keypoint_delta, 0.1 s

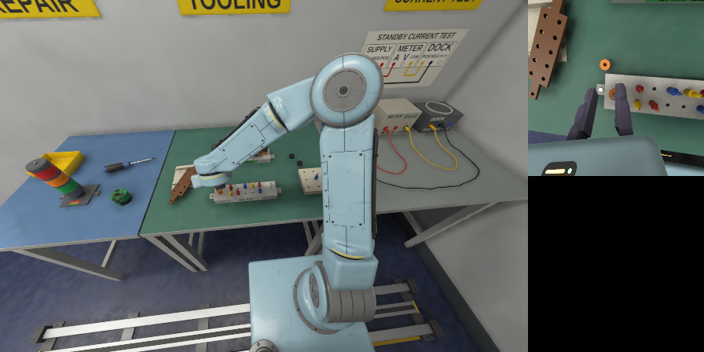R -164 496 400, -19 84 50, 94 0 35, 25. Base. Camera 584, 0 77 64, 100 0 0

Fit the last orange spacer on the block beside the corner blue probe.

R487491527505518467517518471 B500500500
